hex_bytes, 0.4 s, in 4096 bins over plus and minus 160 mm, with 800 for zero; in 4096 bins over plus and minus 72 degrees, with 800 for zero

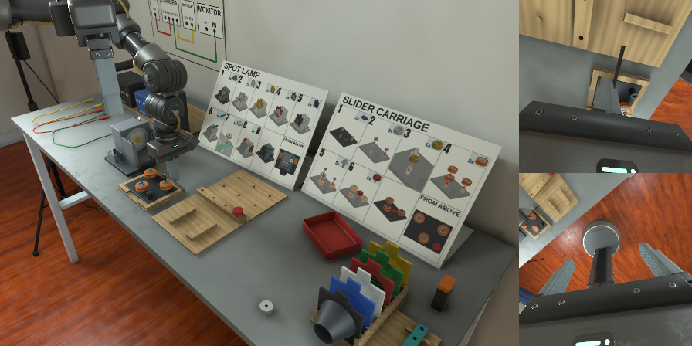R -208 204 518, 0 100 0, 40 0 -92, 110. L -238 617 913, 0 100 0, -71 0 -71, 0. Base. Camera 680, 0 55 83, 100 0 0

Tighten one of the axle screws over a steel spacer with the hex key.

8008008008008008000005959BA80A8048046E9FF9800800800
